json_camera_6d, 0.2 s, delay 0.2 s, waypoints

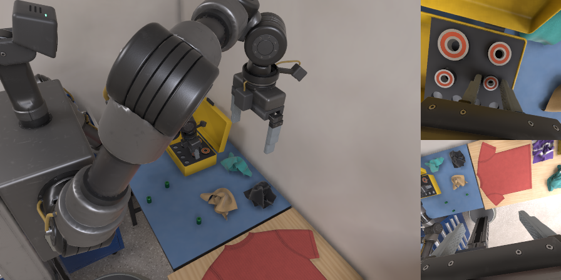R 90 -19 668, -3 76 65, 52 57 -64, 110. L -74 64 1455, 13 69 71, 52 57 -64, 39. Base. Camera 1072, 3 -76 -65
{"right": {"position": [0.090, -0.019, 0.668], "rotation": [0.854, -0.319, 0.412, 0.520, 0.566, -0.639], "gripper": 0.110}, "left": {"position": [-0.074, 0.064, 1.455], "rotation": [0.847, -0.454, 0.277, 0.515, 0.568, -0.642], "gripper": 0.039}, "base": [0.000, 0.000, 0.000]}

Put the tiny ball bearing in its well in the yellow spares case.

{"right": {"position": [0.091, -0.019, 0.668], "rotation": [0.853, -0.320, 0.412, 0.521, 0.566, -0.639], "gripper": 0.110}, "left": {"position": [-0.077, 0.049, 1.434], "rotation": [0.846, -0.454, 0.277, 0.515, 0.567, -0.643], "gripper": 0.039}, "base": [0.000, 0.000, -0.001]}
